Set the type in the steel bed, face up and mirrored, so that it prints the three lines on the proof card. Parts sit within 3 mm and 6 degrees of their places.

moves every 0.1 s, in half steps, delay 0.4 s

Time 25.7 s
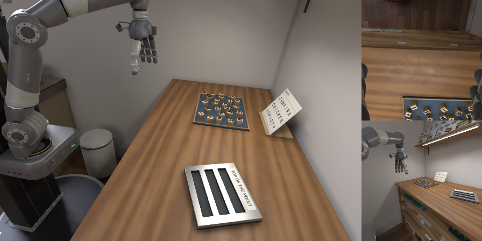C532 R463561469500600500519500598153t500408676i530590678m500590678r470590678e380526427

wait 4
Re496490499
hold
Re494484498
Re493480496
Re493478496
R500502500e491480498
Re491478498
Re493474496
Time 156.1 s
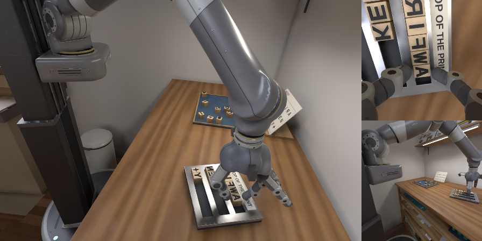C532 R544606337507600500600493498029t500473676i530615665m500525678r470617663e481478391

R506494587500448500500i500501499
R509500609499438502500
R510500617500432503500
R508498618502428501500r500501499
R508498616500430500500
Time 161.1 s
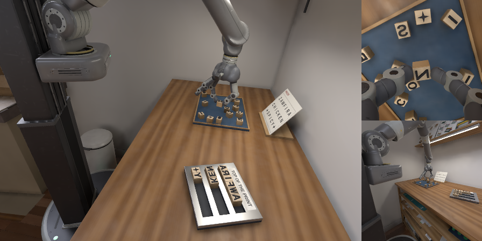C532 R553596455496600504425495566023t500476676i530611667m500522678r470613666e486461431

R494500376502570501500
R491500376502570501500
R491500376500570500500
R491500376501568498500
R491500376501570498500
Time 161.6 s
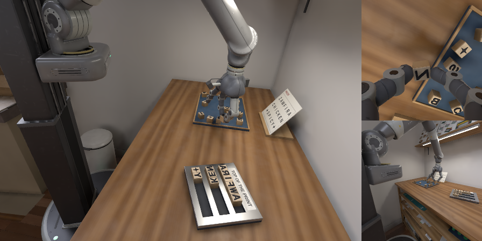C532 R551596420498600507482492598023t500476676i530611667m500522678r470613666e481459417

R492500374501570498500
R493500377501568498500
R490500377501570498500
R491498376501570498500
R493500377501570498500
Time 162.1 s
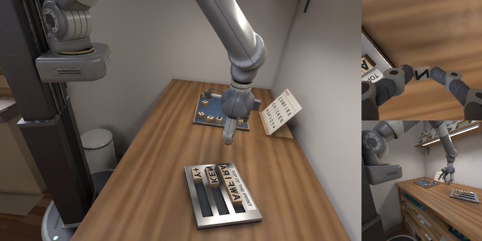C532 R548596385504600508549491587023t500476676i530611667m500522678r470613666e477460405

R491502379498568499500e508532475
R490502386498564499500e510534477
R495506408500552497500
R497514434500538497500
R497518463498520499500
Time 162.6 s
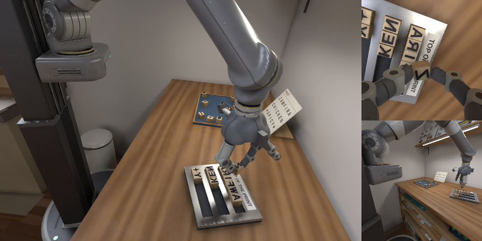C532 R546596351510599505593489535023t500476676i530611667m500522678r470613666e476466395

R499518486497508500500
R500514497
hold
R500502500
hold
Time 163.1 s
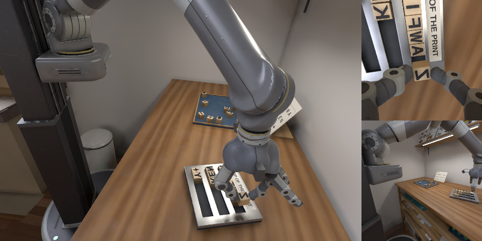C532 R545599331512599501599488498023t500476676i530611667m500522678r470613666e478476388

hold
R499510502500502500500
R497520503
R499522504
R499516504
R497512503
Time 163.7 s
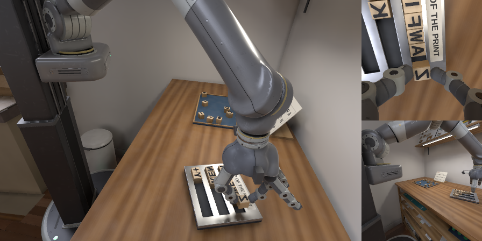C532 R545601331512599500599488498023t500476676i530611667m500522678r470613666e479477388

R499510502
R500508500
R498506499
R500506500500500506500
R502506501499500510500
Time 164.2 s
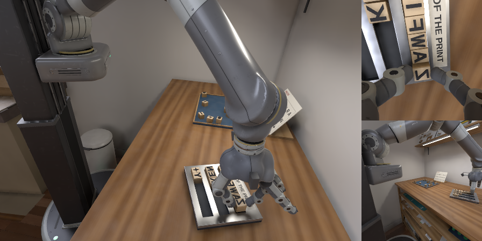C532 R545606332512599500599488497023t500476676i530611667m500522678r470613666e479479388

hold
R502502501
hold
hold
Rt500501500m500497499r500502499
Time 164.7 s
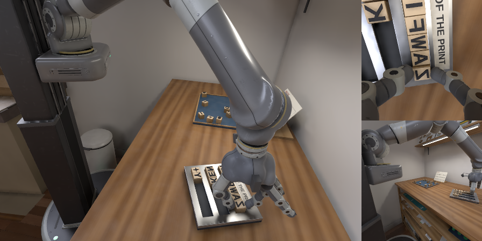C532 R545608332508600500600492497023t500476676i530611667m500522678r470613666e481482388

Rt500501500m500499500r500501500
Rt500498500m500502500
Rt500498500m500502500
hold
hold
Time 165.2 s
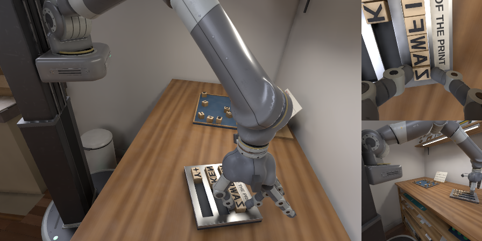C532 R545608332507600500600493497024t500476676i530611667m500523678r470614666e482482389

R500496500t500499500
R500488500
R500476500t500499500i500505496r500505496
R499462502i500509493r500507494
R501456508499502502500t500499500i500510493m500501500r500510492
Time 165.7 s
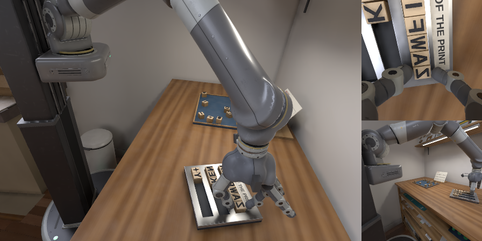C532 R545608332507600500600493497027t500474676i530611667m500525678r470613667e482482389

R506460521499504502500t500499500i500507495
R512476545502508501500i500505496r500509492
R521490574502514501500r500505496
R525498596500518500500i500503498r500503497
R529500613500520500500r500503497
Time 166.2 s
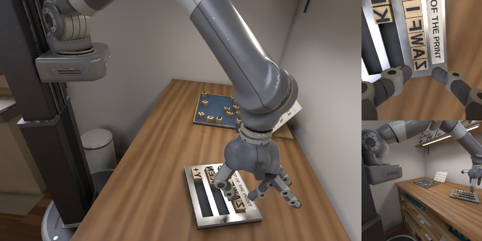C532 R545599333507600499600493496029t500473676i530621660m500525678r470618663e481477391

R531498617500522503500
R531500617500522503500
R531500617500522500500
R530500616500522500500
R531498617502520501500
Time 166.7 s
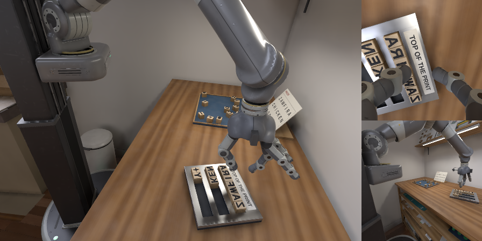C532 R552597357507600499598493480030t500473676i530625657m500525678r470624657e484469405

R531500617502520501500
R531500617500522500500e513506586
R531500617499522502500
R531500617500520500500
R530500616500520500500
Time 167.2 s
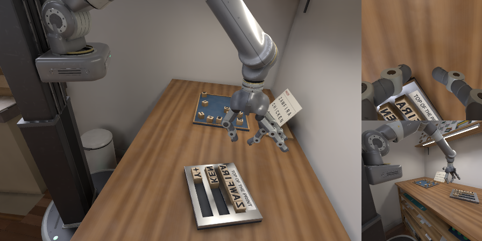C532 R560597390506600498591494460030t500473676i530625657m500525678r470625657e488466426

R530500616502522501500
R531500617502522501500
R531502614500520500500
R529502613500520500500
R525504599500518500500
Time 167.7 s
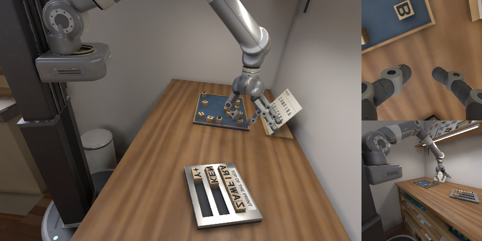C532 R569597423505600496581494441030t500473676i530625657m500525678r470625657e490468449

R521514576501514498500
R515520547501510498500
R507524522
R500520506
R500512500
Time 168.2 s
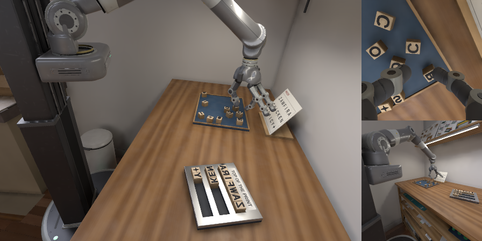C532 R576598453503600496568495427030t500473676i530625657m500525678r470625657e491476467

R501506498
hold
hold
hold
R498510499
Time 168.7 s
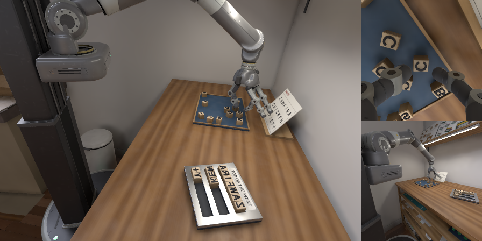C532 R578603457504600496566495425030t500473676i530625657m500525678r470625657e492481470

R498522499
R500524500
R502520501
R499516502
R497510500t500505500m500496500
Rm500495500
